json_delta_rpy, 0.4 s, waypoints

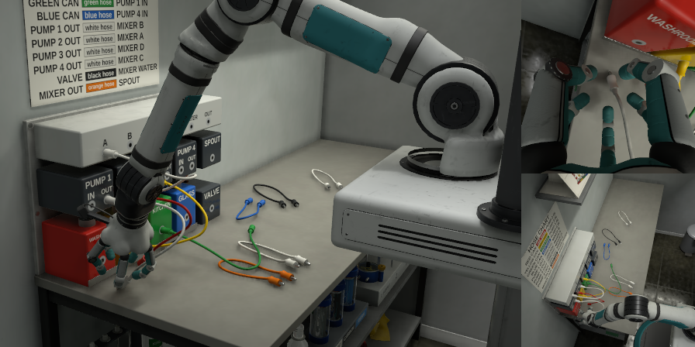R 698 36 70, 41 -21 -89, -56 -82 -7, 56, tips 0 -36 147, 34 -11 147, 21 29 146, -21 29 146, -34 -11 146. Base. Camera -108 931 641, 45 -84 -29, -88 -48 3

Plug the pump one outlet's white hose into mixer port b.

{"arm": {"position": {"x": 6.1, "y": -5.6, "z": -21.4}, "rotation": {"roll": -1.4, "pitch": 3.6, "yaw": -3.4}, "grip": 0.35, "thumb": {"thumb_x": 0.0, "thumb_y": -0.1, "thumb_z": 0.0}, "index": {"index_x": 0.0, "index_y": -0.1, "index_z": -0.1}, "middle": {"middle_x": -0.3, "middle_y": -0.4, "middle_z": 0.0}, "ring": {"ring_x": -0.1, "ring_y": 0.0, "ring_z": 0.0}, "little": {"little_x": -0.1, "little_y": 0.0, "little_z": 0.0}}, "base": {"forward": 0.1, "left": 0.0, "turn_left": 0.0}}
